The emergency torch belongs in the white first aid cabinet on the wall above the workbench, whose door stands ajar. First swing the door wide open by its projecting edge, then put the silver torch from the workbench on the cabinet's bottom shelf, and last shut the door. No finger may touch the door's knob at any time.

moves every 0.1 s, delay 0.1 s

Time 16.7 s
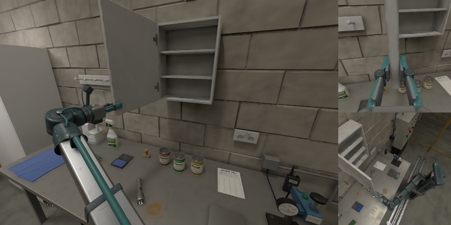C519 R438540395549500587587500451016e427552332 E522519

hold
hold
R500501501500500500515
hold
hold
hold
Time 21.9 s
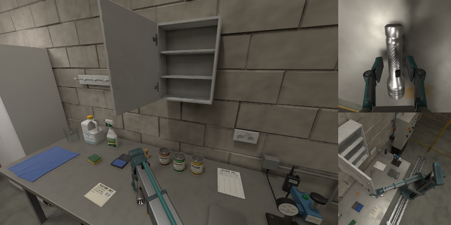C519 R453671399500600500596500528046e465616377 E522519

R500502500
R500501500500500500460
R500501500500500500460
R500500500500500500460
hold
R500500500500500500460
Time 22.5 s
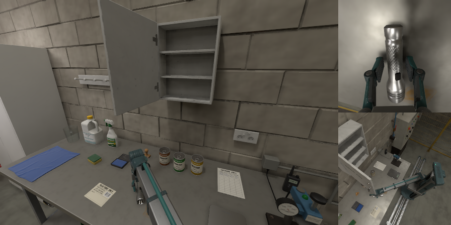C519 R453672399500600500596500528040e466617377 E522519

hold
hold
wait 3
R500488500501499500500
R500474500501498499500
R503455501502496498500
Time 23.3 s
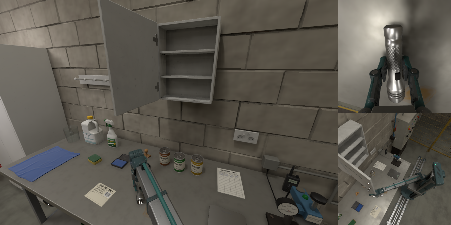C519 R453671399500600500596500528029e466617377 E522519

R507443502503495497500
R514437503504493496500
R521436505506492495500
R529438507507490493500
R535441509508489492500
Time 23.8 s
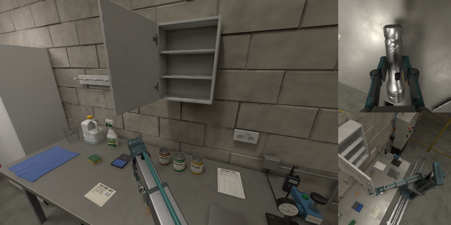C519 R457649400504600506593494536029e467598375 E522519

R541445511508487492500
R545448511508486491500
R547449512509486491500
R546449513509486491500
R544447514509486491500
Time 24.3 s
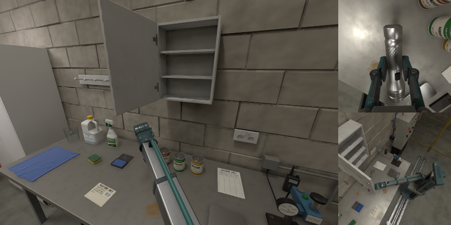C519 R476624405514597521582477552029e480575372 E522519

R541445516509486491500
R537443517509486491500
R534441518509487491500
R531440519509487491500
R528439520509487492500
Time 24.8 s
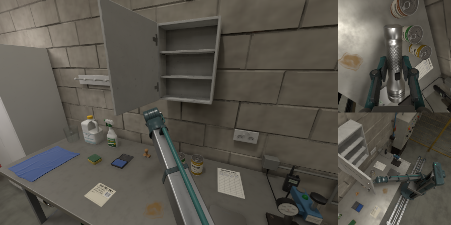C519 R492600412519591536566461564029e491557371 E522519

R524437520509487492500
R521436521508488492500
R517435522508488492500
R516435522508488493500
R514436523508488493500
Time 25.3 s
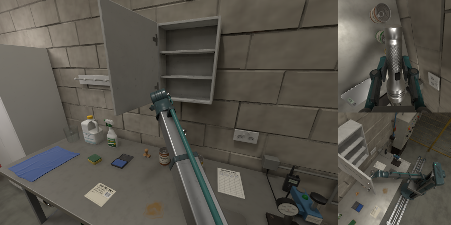C519 R501574421521584551549446569029e498537373 E522519

R514436524508489493500
R515437528507490493500
R517440532507491494500
R518446537506492495500
R518455540505493496500
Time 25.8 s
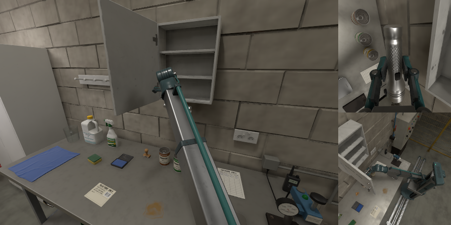C519 R508548433519576562533435569029e503518379 E522519

R517467538503495497500
R514478533
R510488521
hold
R501498503
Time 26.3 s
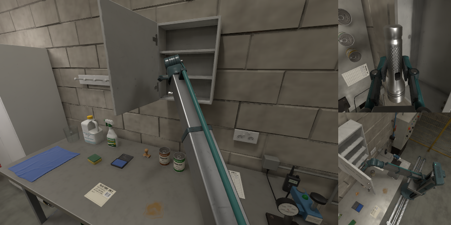C519 R513537446518573566527432568029e508510389 E522519

hold
hold
R503501508
R506501516500500499500
R510503526
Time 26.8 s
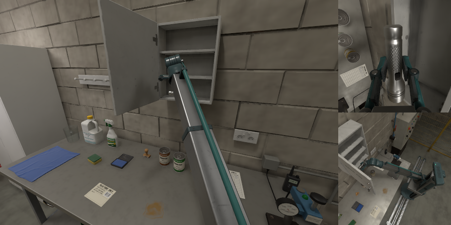C519 R514537448518573566527432568029e509510390 E522519

R513504532
R515506536501501499500
R515507536
R513507532
R511507526
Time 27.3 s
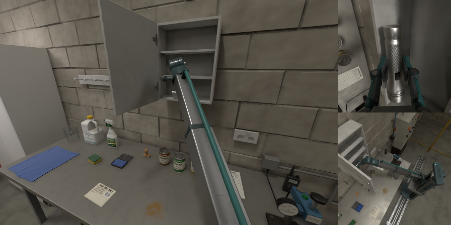C519 R520539463519573566527431568029e513512405 E522519

R508507519500500500500
R505508512
R502507506
R501506502
R500504500
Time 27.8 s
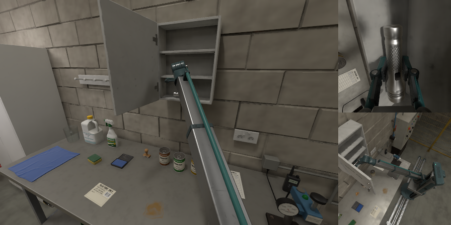C519 R522543468519573566527431568029e515515410 E522519

hold
hold
R500500500500500500510
R500499501500500500508
R501498501
R501498501
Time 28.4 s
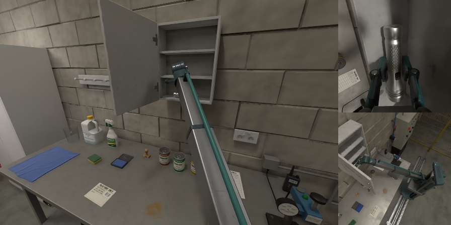C519 R522543469519572566527431567036e515515410 E522519

hold
hold
hold
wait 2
R498495496
R496490491
